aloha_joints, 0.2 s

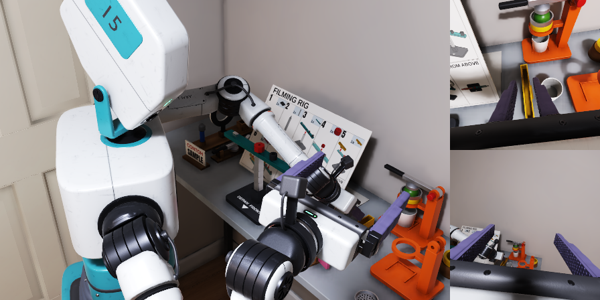R joints 22 59 52 122 -73 83 6, 381 -349 541, 80 59 -7, 58 -81 -11, 128. L joints 95 4 -119 74 -122 70 106, 653 67 100, 63 25 -73, 37 -93 0, 34. Torso joints 392. Base. Camera 32 -885 976, 22 82 -53, 96 -27 -2
[1.661, 0.063, -2.072, 1.288, -2.136, 1.218, 1.856, 0.27, 0.391, 1.029, 0.901, 2.128, -1.276, 1.441, 0.103, 1.00, 0.392, 0.000, 0.000, 0.000]

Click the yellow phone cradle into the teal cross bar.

[1.621, 0.049, -2.078, 1.245, -2.156, 1.207, 1.862, 0.27, 0.389, 1.022, 0.904, 2.131, -1.276, 1.444, 0.101, 1.00, 0.393, 0.000, 0.000, 0.000]
